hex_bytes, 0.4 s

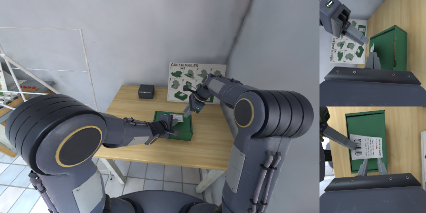R 150 489 462, -37 93 5, 12 0 99, 28. L 86 497 410, 60 46 66, -8 85 -52, 0. Base. Camera 1430, 0 69 73, 100 0 0

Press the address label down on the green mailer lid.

8F87FEA397E9802849BFA7DF92582E800800800FFF800800800
